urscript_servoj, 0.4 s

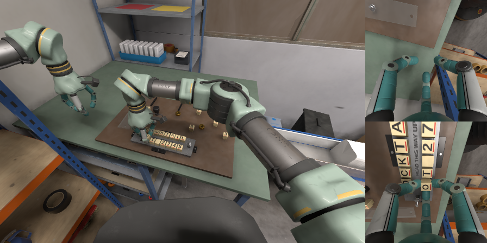R joints 87 -8 -89 69 -129 110 89, 499 126 960, 0 -1 -100, -66 75 -1, 19, tips 0 -19 146, 17 10 146, -11 6 146. L joints 110 46 -108 79 -112 109 -160, 563 349 1064, 0 0 -100, -91 -42 0, 38, tips 0 27 146, 23 -14 146, -24 -13 147. Torso joints 390. Base. Head -3 45. Camera 109 -2 1427, 70 -4 -71, -6 -100 0
servoj([1.5235, -0.1356, -1.5490, 1.1970, -2.2556, 1.9281, 1.5551]) # right
rq_move(222) # right
set_thumb([0.000, -0.019, 0.146]) # right
set_index([0.017, 0.010, 0.146]) # right
set_middle([-0.011, 0.006, 0.146]) # right
servoj([1.9152, 0.8067, -1.8784, 1.3706, -1.9460, 1.8962, -2.7857]) # left
rq_move(187) # left
set_thumb([0.000, 0.027, 0.146]) # left
set_index([0.023, -0.014, 0.146]) # left
set_middle([-0.024, -0.013, 0.147]) # left
set_torso([0.390])
set_base([0.000, 0.000, 0.0000])
set_head([-0.0598, 0.7821])

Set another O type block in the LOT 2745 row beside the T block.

servoj([1.5254, -0.1510, -1.5608, 1.1751, -2.2571, 1.9387, 1.5611]) # right
rq_move(248) # right
set_thumb([0.000, -0.016, 0.145]) # right
set_index([0.013, 0.006, 0.144]) # right
set_middle([-0.010, 0.005, 0.145]) # right
set_base([0.000, 0.000, 0.0001])
